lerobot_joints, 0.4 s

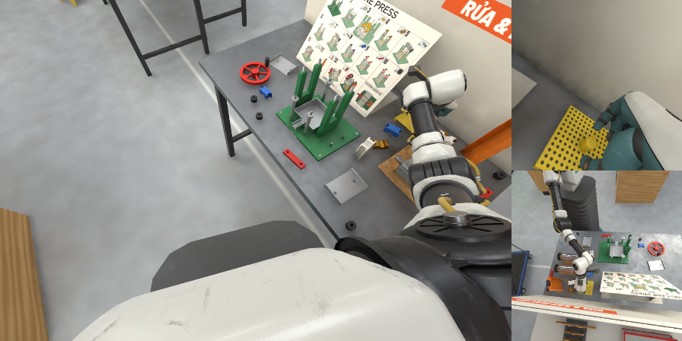R joints 27 45 51 7 -61 57, 432 -726 47, 2 -5 -100, 28 -96 5, 23, tips 15 20 124, 15 73 125, 6 43 74, -10 40 66, -21 39 60. Torso joints 356. Base. Camera 69 -23 637, 44 -12 -89, -25 -97 0
{"j1.pos": 26.8, "j2.pos": 45.4, "j3.pos": 51.3, "j4.pos": 7.5, "j5.pos": -60.5, "j6.pos": 56.9, "grip.pos": 24, "thumb_x.pos": 14.9, "thumb_y.pos": 20.4, "thumb_z.pos": 124.5, "index_x.pos": 15.1, "index_y.pos": 73.3, "index_z.pos": 125.4, "middle_x.pos": 6.2, "middle_y.pos": 43.4, "middle_z.pos": 74.0, "ring_x.pos": -10.1, "ring_y.pos": 40.1, "ring_z.pos": 66.2, "little_x.pos": -21.5, "little_y.pos": 39.0, "little_z.pos": 60.1, "t1.pos": 355.9, "forward.pos": 0.0, "left.pos": 0.0, "turn_left.pos": 0.0}

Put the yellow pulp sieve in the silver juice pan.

{"j1.pos": 27.4, "j2.pos": 44.3, "j3.pos": 48.8, "j4.pos": 6.1, "j5.pos": -58.3, "j6.pos": 57.1, "grip.pos": 24, "thumb_x.pos": 15.2, "thumb_y.pos": 20.7, "thumb_z.pos": 124.6, "index_x.pos": 14.7, "index_y.pos": 72.9, "index_z.pos": 125.4, "middle_x.pos": 6.1, "middle_y.pos": 43.5, "middle_z.pos": 73.5, "ring_x.pos": -10.2, "ring_y.pos": 40.1, "ring_z.pos": 66.3, "little_x.pos": -21.2, "little_y.pos": 39.1, "little_z.pos": 60.2, "t1.pos": 355.9, "forward.pos": 0.0, "left.pos": 0.0, "turn_left.pos": 0.0}
